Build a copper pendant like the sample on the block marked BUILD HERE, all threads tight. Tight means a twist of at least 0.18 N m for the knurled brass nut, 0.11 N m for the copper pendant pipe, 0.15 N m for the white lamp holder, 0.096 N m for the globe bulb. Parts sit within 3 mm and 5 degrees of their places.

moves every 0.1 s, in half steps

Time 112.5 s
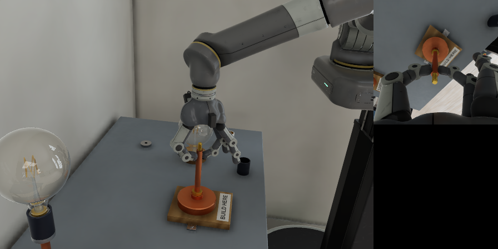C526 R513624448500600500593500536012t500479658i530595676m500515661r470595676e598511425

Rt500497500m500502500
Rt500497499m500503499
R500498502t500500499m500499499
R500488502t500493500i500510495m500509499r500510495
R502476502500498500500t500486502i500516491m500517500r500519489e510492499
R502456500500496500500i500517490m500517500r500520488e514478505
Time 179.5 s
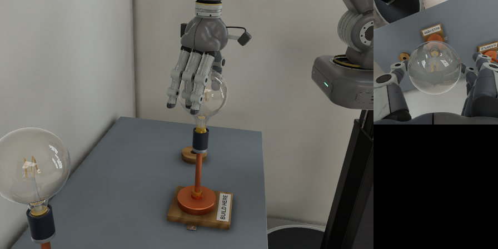C526 R512576447500600500449500414115t500427676i530595676m500565678r470595676e580464506

R500502500500546500500
R500502500500590500500
R500502500500604500500
R500500500500606500500
R500502502500604500500
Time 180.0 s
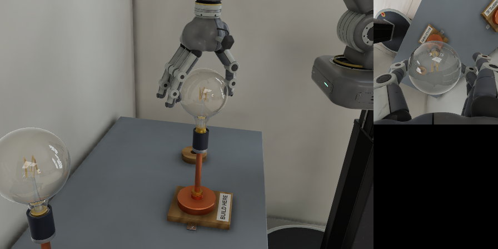C526 R512576448500600500404500471115t500427676i530595676m500565678r470595676e582463502

R500502502500604500500
R500500500500604500500
R500502500500604500500e507498487
R502502502500604500500
R502500502498602500500
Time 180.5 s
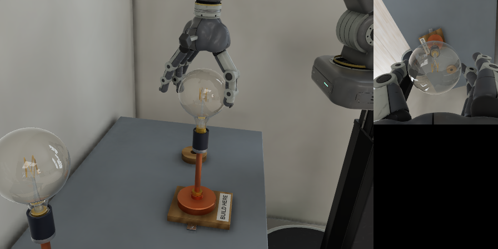C526 R512576448500600500424500565115t500428676i530595676m500566678r470595676e585462497

R502500500498602500500
R502500500500602500500
R502502500500602500500
R502502500500600500500
R502500500498598500500
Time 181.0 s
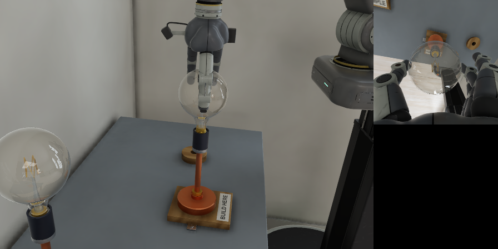C526 R512576449500600501512499599115t500428676i530595676m500566678r470595676e588461492

R502500500498598500500
R502500500500598500500
R502502498500598500500t500507501m500487501
R502502498500576500500t500503501m500494501
R502502500500542502500t500499500m500501500
